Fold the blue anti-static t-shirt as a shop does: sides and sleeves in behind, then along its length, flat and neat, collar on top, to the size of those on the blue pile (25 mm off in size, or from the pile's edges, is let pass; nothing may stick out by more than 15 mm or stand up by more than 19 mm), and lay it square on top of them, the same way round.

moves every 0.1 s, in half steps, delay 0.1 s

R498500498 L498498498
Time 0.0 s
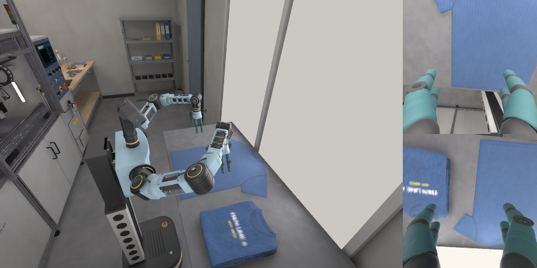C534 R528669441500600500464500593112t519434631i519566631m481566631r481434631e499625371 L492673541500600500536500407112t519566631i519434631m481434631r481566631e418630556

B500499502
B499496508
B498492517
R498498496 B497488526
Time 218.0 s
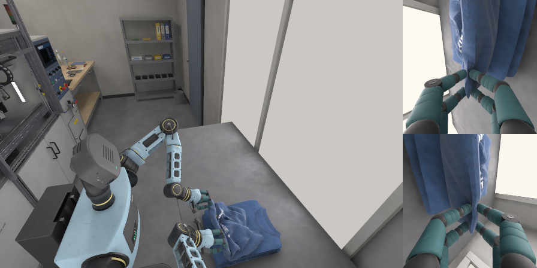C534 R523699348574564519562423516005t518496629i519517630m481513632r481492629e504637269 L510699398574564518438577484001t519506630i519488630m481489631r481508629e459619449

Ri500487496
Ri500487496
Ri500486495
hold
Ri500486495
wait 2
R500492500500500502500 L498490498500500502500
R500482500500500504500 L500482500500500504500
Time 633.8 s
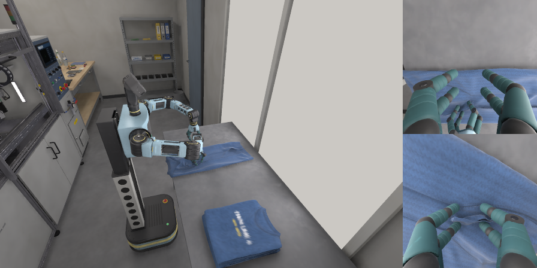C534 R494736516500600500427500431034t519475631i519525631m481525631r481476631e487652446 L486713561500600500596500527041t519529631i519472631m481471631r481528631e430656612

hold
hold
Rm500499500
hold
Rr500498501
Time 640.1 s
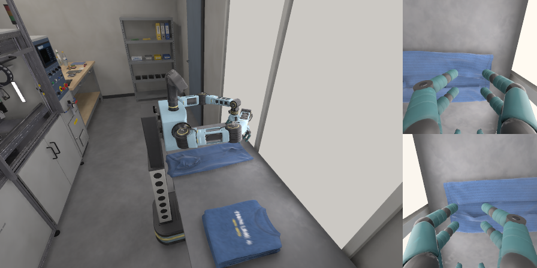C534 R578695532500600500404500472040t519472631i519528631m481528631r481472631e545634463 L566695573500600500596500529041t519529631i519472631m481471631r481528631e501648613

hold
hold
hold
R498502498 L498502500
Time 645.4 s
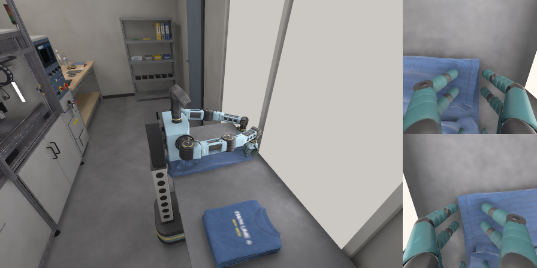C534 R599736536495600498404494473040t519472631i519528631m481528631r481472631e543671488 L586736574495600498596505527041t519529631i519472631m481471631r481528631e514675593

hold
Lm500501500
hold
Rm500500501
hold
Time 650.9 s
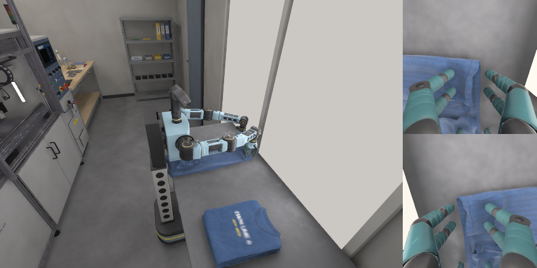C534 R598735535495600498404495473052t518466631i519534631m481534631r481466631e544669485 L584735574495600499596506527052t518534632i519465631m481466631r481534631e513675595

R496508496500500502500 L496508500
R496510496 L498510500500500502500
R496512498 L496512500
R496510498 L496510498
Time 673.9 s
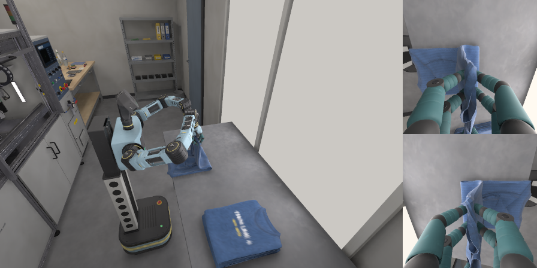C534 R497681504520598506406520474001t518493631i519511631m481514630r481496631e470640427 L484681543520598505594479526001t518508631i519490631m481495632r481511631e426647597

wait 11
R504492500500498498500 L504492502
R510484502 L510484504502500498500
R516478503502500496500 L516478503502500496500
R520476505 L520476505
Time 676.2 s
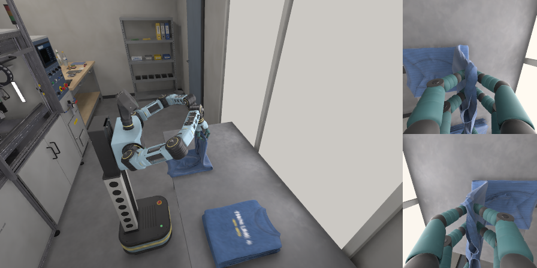C534 R508673507525597507407526474001t518493631i519511631m481514630r481496631e470638433 L495673546525597507593474526001t518508631i519490631m481495632r481511631e429644592

R547496514502500490500 L545496512502500492500
R547496514504500492500 L547496514502500492500
R545500512504500492500 L547500514504500492500
R545504512502500492500 L545504512504500492500
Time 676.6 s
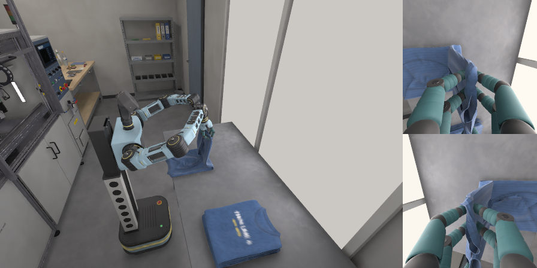C534 R516672510529595508408530475001t518493631i519511631m481514630r481496631e470638437 L504672549528596508592471526001t518508631i519490631m481495632r481511631e431644589

R543518512 L543518512502500492500
R541530510502500494500 L539530512
R526542509 L526542509
R510546504e506516498 L510546502502500496500
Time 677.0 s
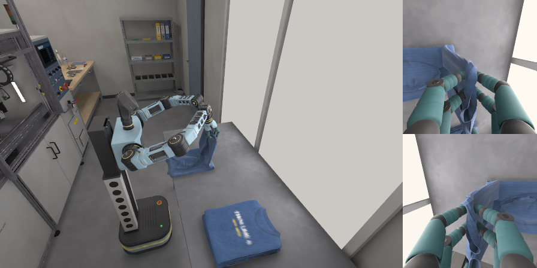C534 R524675512532595509409533475001t518493631i519511631m481513630r481496631e471640442 L512675551532594509591467525001t518508631i519490631m481495632r481511631e433645586

R488546497 L488546495
R469542489 L470542491
R459532488 L459532490
R455520486 L455518488
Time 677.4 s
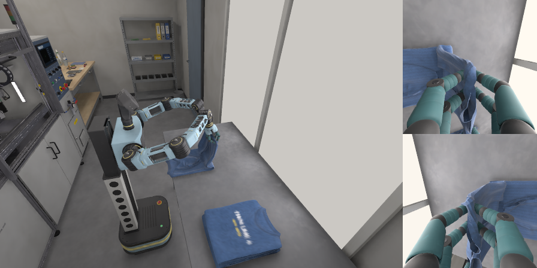C534 R525683512533594509409534475001t518493631i519511631m481513630r481496631e472643439 L512683551533594510590465525001t518508631i519490631m481495632r481511631e432649589

R451510486 L451510486498500502500
R447504485 L449506486
R445502485498500502500 L445504485
R445502485 L443502485
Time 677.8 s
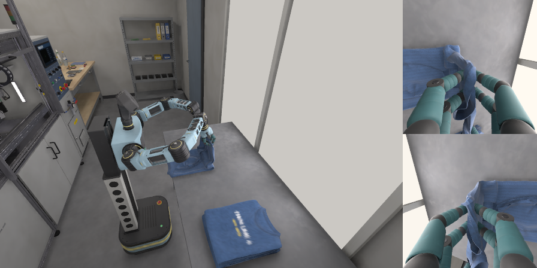C534 R517686510533594509410535475001t518493631i519511631m481513630r481496631e472643433 L504686549533594509590466525001t518508631i519490631m481495632r481511631e430650594

R445504485 L445502485500500504500
R447504485500500504500e495494478 L447504487
R451504486 L451504486
R453504486 L453504486
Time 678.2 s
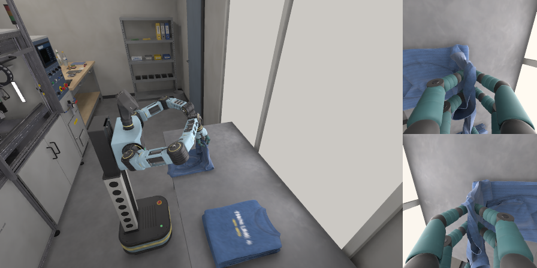C534 R507687507532594509409534475001t518493631i519511631m481513630r481496631e471643428 L495687546532594509591467525001t518508631i519490631m481495632r481511631e427650597

R455504488 L455504488
R457506488498500502500 L457506488498500502500
R461506488 L459506488
R463506488 L463506490
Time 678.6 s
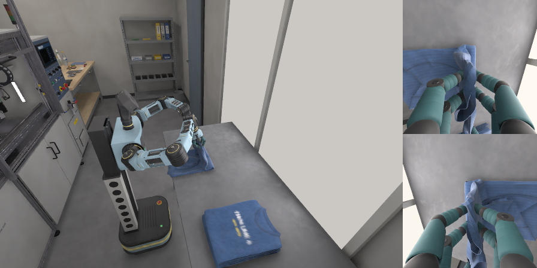C534 R500688505531594509409533475001t518493631i519511631m481513630r481496631e470642425 L487688544532594509591467525001t518508631i519490631m481495632r481511631e425650599

R465506490 L466506492500500502500
R465504490500500502500 L468506492
R470504491 L470504491
R474504493 L474504493500500502500
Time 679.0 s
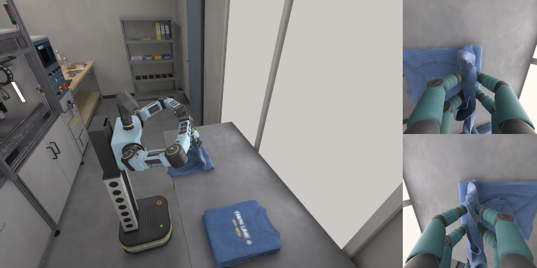C534 R494689503531595509409532475001t518493631i519511631m481513630r481496631e470643423 L481689542531595508591468525001t518508631i519490631m481495632r481511631e423651601

R482502495 L480502495
hold
hold
hold
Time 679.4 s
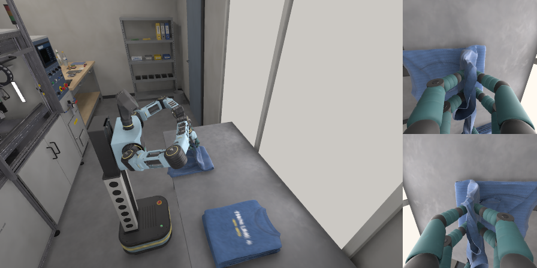C534 R490690502530595509408531475001t518493631i519511631m481513630r481496631e469643421 L478690541530595508592469525001t518508631i519490631m481494632r481511631e423651602

hold
R498500500
hold
hold
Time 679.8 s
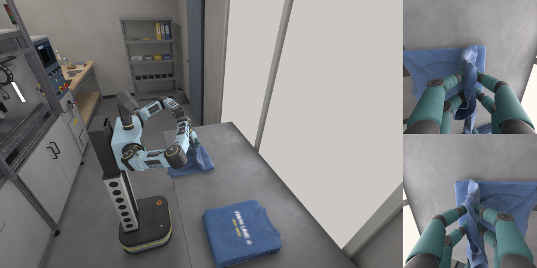C534 R490690502530595509408531475001t518493631i519511631m481513630r481496631e469643422 L478690541530595508592469525001t518508631i519490631m481494632r481511631e423651602

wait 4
R488500497 L488502497
R478504493 L478504493e494496504
R469506489e496496492 L470506491e494494504
R463510490e496496490 L465508490
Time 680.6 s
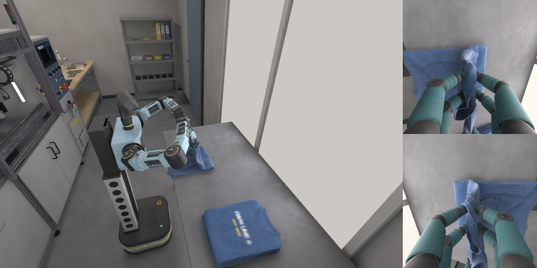C534 R489690502530595509408531475001t518493631i519511631m481513630r481496631e469643421 L476690541530595508592469525001t518508631i519490631m481494632r481511631e422651602

R461512488e496496490 L461512488
R459514488 L459516488
R459516488 L459518488
R459520488 L459520488
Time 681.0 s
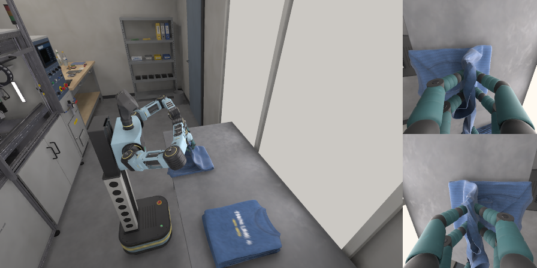C534 R483692500530595509408532475001t518493631i519511631m481513630r481496631e468642419 L470692539530595508591468525001t518508631i519490631m481494632r481511631e421650603

R461524488 L459524488
R461528488 L461528488
R461534488 L461534488
R463538488 L463538488
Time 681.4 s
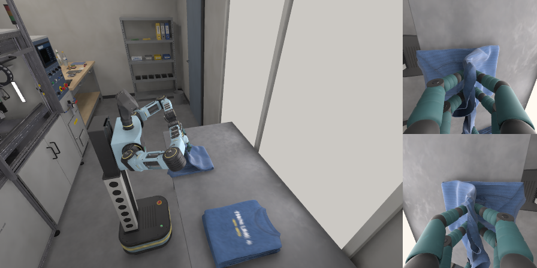C534 R476696498530595509409532475001t518493631i519511631m481513630r481496631e468643418 L463696537530595508591468525001t518508631i519490631m481494632r481511631e421652604

R465544488 L465544490
R465546490 L467546490
R467550490 L467548490
R469552489 L467552490
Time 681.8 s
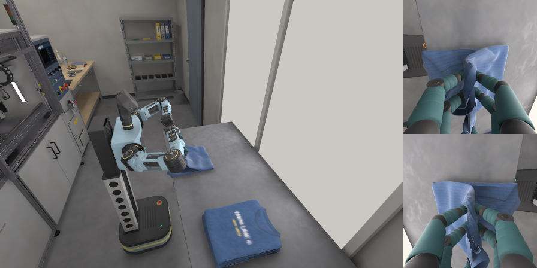C534 R470704496530595509408532475001t518493631i519511631m481513630r481496631e469646417 L458704535530595508591468525001t518508631i519490631m481494632r481511631e421655604

R472552491e506514502 L470552491
R472550491 L472550491
R472548491 L474548491
R474548491 L476548491
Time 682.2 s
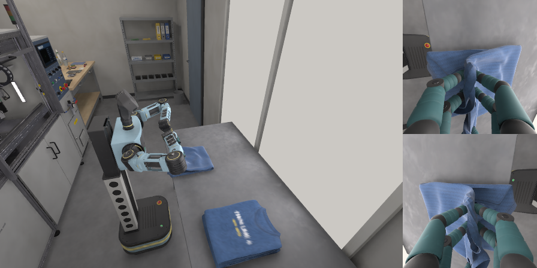C534 R465713495530595509408531475001t518493631i519511631m481513630r481496631e470649418 L453713534530595508592469525001t518508631i519490631m481494632r481511631e422659604

R476546491 L478548493
R480546493 L478546493e506516496
R482544495 L480542493
R484542495 L484540495
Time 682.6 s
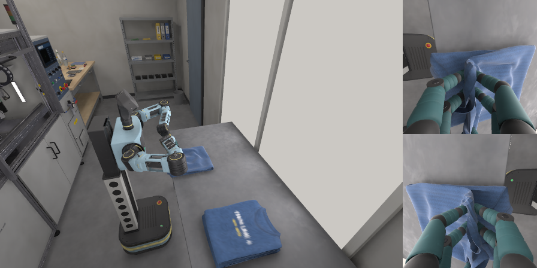C534 R461722493530595508408531475001t518493631i519511631m481513630r481496631e471652419 L449722532530595508592469525001t518508631i519490631m481494632r481511631e423663603

R486538495 L488538497
R490536496 L490536496
R492532498 L492532498
R494528498 L492528498
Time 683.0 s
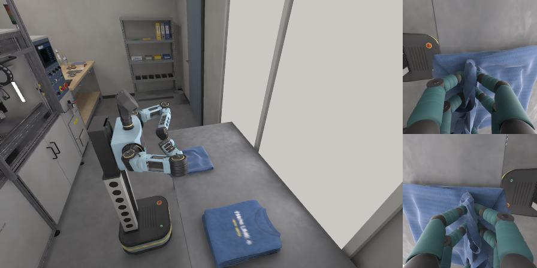C534 R459729493530595508408531475001t518493631i519511631m481514630r481496631e472656421 L447729532530595508592469525001t518508631i519490631m481494632r481511631e424666602

R494518498 L494518498
hold
L498502500
hold
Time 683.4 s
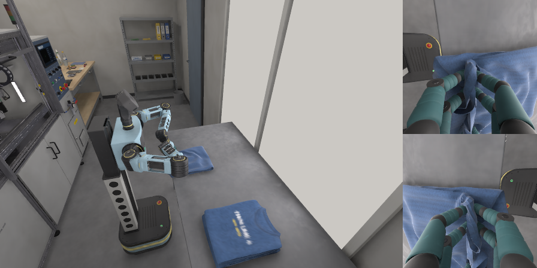C534 R458733493530595508408531475001t518493631i519511631m481514630r481496631e473658422 L446733531530595508592469525001t518508631i519490631m481494632r481511631e424668602

hold
hold
hold
L500500500
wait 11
R498504500498500504500t501527482i500461471m500463475r500536469 L498504500498500504500t501473483i500539471m500539468r500461471
R498506500498500508500t501516490i500473483m500474485r500524482 L498508500498500508500t501484490i500527483m500527481r500473483
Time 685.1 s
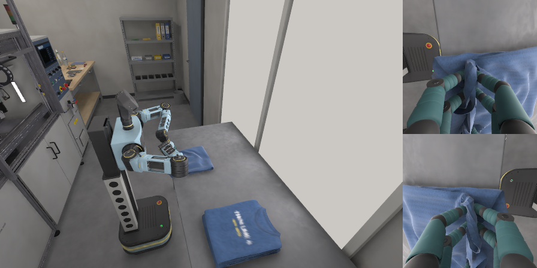C534 R458733492530595508408531475001t518493631i519511631m481514630r481496631e473659422 L446733532530595508592469525001t518508631i519490631m481494632r481511631e424668602

R498506500496500510500t501495498i500497496m500496497r500498496 L496508498496500510500t500504498i500502496m500500495r500497496
R496504498496500510500t500482500i500514500m500511501r500480500 L494506498496500510500t500517500i500485500m500481499r500513500
R494502498496498510500t500481501i500517501m500514502r500478500 L494502498496500510500t500518501i500482501m500479500r500517501
R492500498498500510500t500484501i500517502m500515502r500478501 L492500498496500510500t500517501i500483501m500480500r500518501
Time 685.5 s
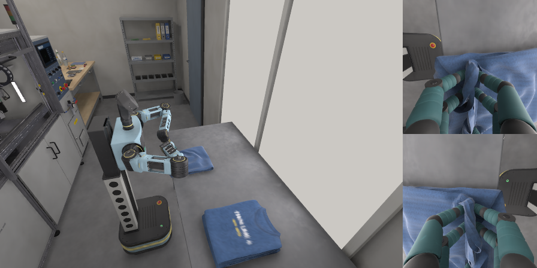C534 R458734492525597507407526474010t519487630i519512629m481514629r481490630e473659421 L446734531525597507593474526010t518514630i519488630m481489630r481513630e424669603

R492500498498500510500t500494500i500507501m500507501r500491500 L492500498497500512500t500508500i500493500m500492500r500508500
R492500496497500512500t500499500m500502500r500498500 L492500496497500512500t500501500i500498500r500502500
R492500498497500512500i500498500m500498500r500502500 L494500498496500510500i500503500m500503500r500497500
R494500498497500512500t500506499i500490498m500490498r500510498 L496500498498500510500t500490498i500515496m500515496r500484496
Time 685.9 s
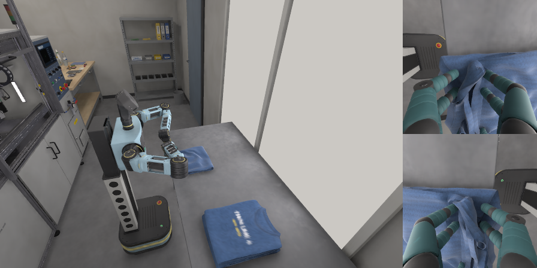C534 R457734492519598505405519474038t518473631i519527631m481527631r481472631e473659421 L444734531518598505595481526039t518529631i519473631m481473631r481528631e423669603

R494500498496500510500t500511498i500482495m500482495r500517496 L494502498498500510500t500482495i500527490m500527491r500473490
R496500498496500510500t500511497i500483494m500483494r500517495 L494502498497500512500t500482495i500526490m500526491r500474490
R496502498496500510500t500507499i500491498m500491498r500509498 L494502498497500512500t500491498i500512496m500512496r500488496
R496502498498500510500i500498501m500498501r500502501 L496500500496500510500t500498501i500501502m500503501r500497501
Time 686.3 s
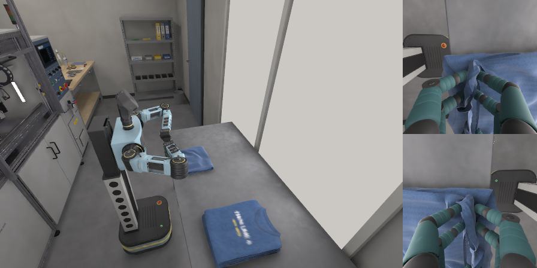C534 R456734492512599503404512473014t518482629i519512628m481513627r481486628e473660420 L444734531512599503596488526004t518514627i519494625m481491626r481509625e423669603

R496502498498500510500t500500501i500503502m500502502r500498502 L496500500496500510500t500499502i500498503m500500502r500500502
R496502498496500510500t500499501i500503502m500502502 L496502500496500510500t500500502i500497503m500499502r500501502
Rt500499501r500498501 Lm500498502r500501502
R498500500498500504500t500499501i500502501m500502501r500498501 Lr500501501
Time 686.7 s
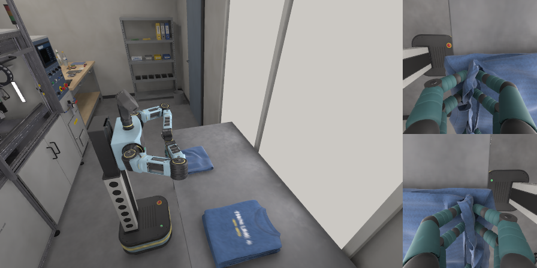C534 R455735492505600502404506473012t518484629i519512629m481513629r481486629e472661420 L443735531505600501596495526007t518514630i519491628m481490628r481510628e422670604

Ri500502501r500498501 Li500499501m500499501r500501501
Rr500498501 Li500499501r500502501
Rm500501501 Lt500501500i500499501m500499500
Ri500501501 Li500499501m500499501
Lt500501501r500502501
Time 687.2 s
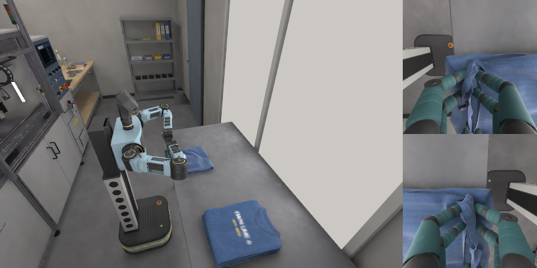C534 R455735492503600501404504473016t518483630i519515630m481515631r481484630e472661420 L443735531504600501596496527011t518515630i519488630m481488630r481511630e422670604

hold
Li500499500m500499500 B496500500
Li500501500 B483500500
L496498498t500499500 B468500500
Li500501500 B460500499
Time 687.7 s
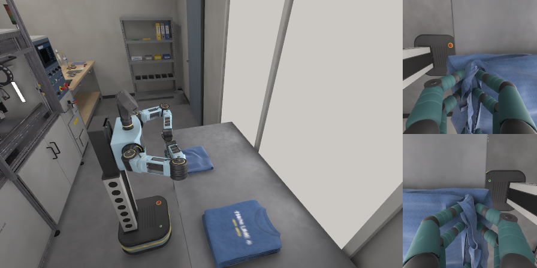C534 R454735491503600501404503473017t518483630i519515631m481516631r481483630e470661419 L441735530503600500596497527012t518516631i519487631m481487631r481513630e419670603

B463500499
B475500500
hold
Lm500501500
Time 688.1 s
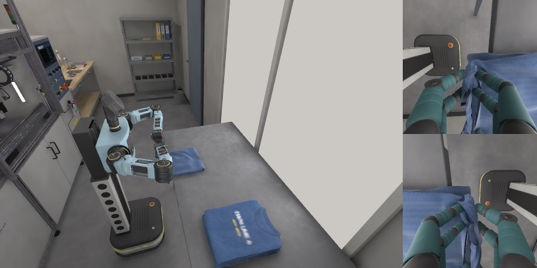C534 R436734486504600501404504473017t518483630i519515631m481516631r481483631e455661415 L424734526505600501596495526011t518515631i519488631m481486631r481513630e405670599

hold
hold
hold
hold
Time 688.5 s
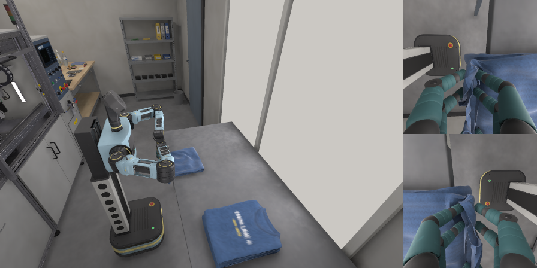C534 R439735487503600501404503473017t518483630i519515631m481516631r481483631e455661415 L427735526503600501596497526011t518515631i519488631m481487631r481513630e405670599

hold
hold
hold
hold
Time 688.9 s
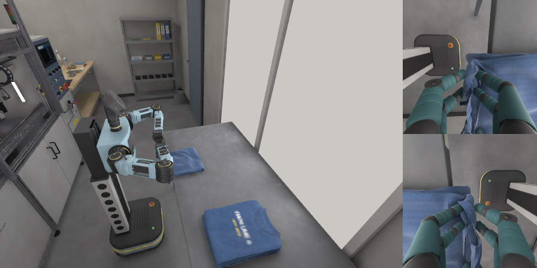C534 R438735487503600501404503473017t518483630i519515631m481516631r481483631e455661415 L426735526504600501596496526011t518515631i519488631m481487631r481513630e405670599

hold
hold
hold
hold
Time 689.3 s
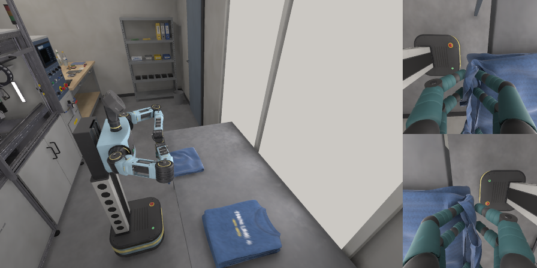C534 R438735487503600501404504473017t518483630i519515631m481516631r481483631e455661415 L426735526504600501596496526011t518515631i519488631m481487631r481513630e405670599

hold
hold
hold
hold
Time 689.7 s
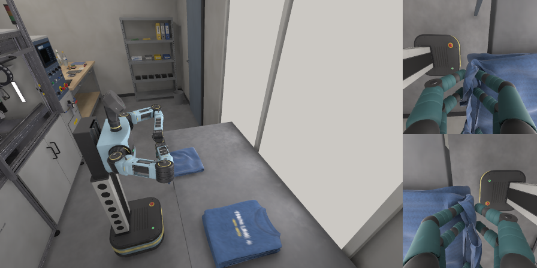C534 R438735487503600501404504473017t518483630i519515631m481516631r481483631e455661415 L426735526504600501596496526011t518515631i519488631m481487631r481513630e405670599

hold
hold
hold
hold
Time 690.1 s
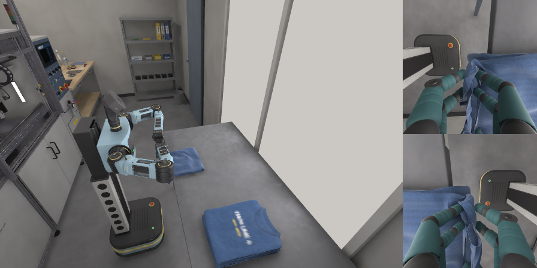C534 R438735487503600501404504473017t518483630i519515631m481516631r481483631e455661415 L426735526504600501596496526011t518515631i519488631m481487631r481513630e405670599

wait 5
R498498500
R498498500500500498500
hold
R498496500
R500496500502500498500
hold
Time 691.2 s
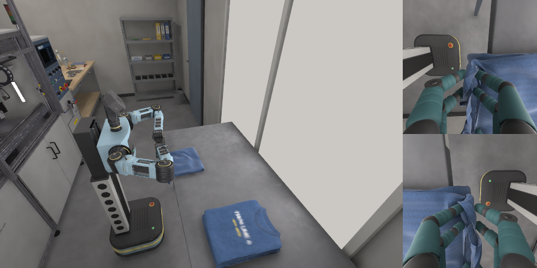C534 R438734487504600501404504473017t518483630i519515631m481516631r481483631e455661415 L426735526504600501596496526011t518515631i519488631m481487631r481513630e405670599

R500498498502500498500
R498498498500500498500
R498498500500500496500
hold
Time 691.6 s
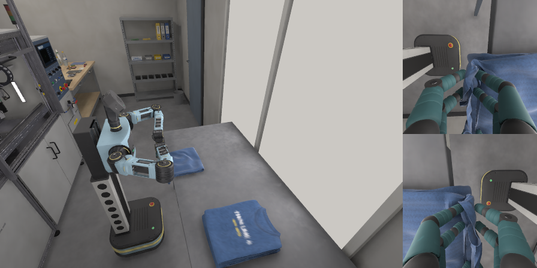C534 R438734487505600502404506473017t518483630i519515631m481516631r481483631e455660415 L426735526504600501596496526011t518515631i519488631m481487631r481513630e405670599

R500498500
hold
hold
hold
hold
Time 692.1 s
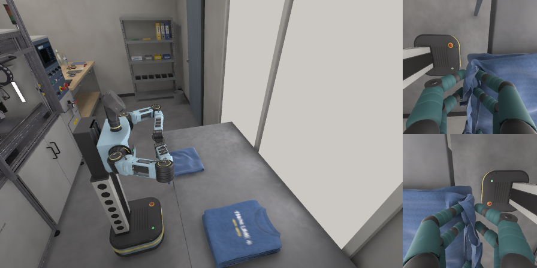C534 R438734487507600502404507473017t518483630i519515631m481516631r481483631e455660415 L426735526504600501596496526011t518515631i519488631m481487631r481513630e405670599

R498496500
R500488500500500502500
R502478502500500504500
R506470502498500506500
R508464502498500506500
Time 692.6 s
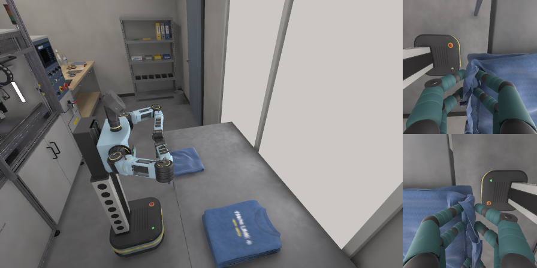C534 R439731487505600502404505473017t518483630i519515631m481516631r481483631e455659415 L426735526504600501596496526011t518515631i519488631m481487631r481513630e405670599

R510456504498500506500
R512450503498500504500
R516450505498500504500t500491500i500511500m500511500r500491500
R522456507498500504500
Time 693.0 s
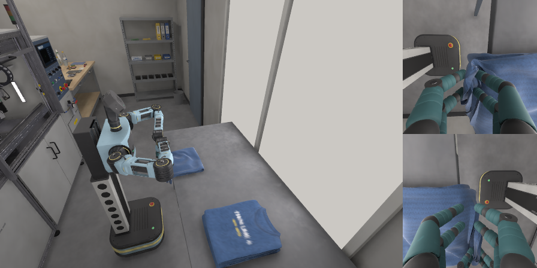C534 R441724488502600501404502473017t518482630i519516631m481516631r481483631e454657414 L426735526504600501596496526011t518515631i519488631m481487631r481513630e405670599

R528468509
R535482510
R543490512m500501500
R551494514e503496512
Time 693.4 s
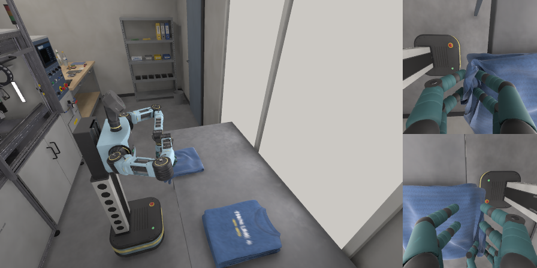C534 R446719489500600500404500473036t518474631i519526631m481526631r481475631e454655414 L426735526504600501596496526011t518515631i519488631m481487631r481513630e405670599

R559496515500500500500e503494514
R565496519
R569496521
R569496519
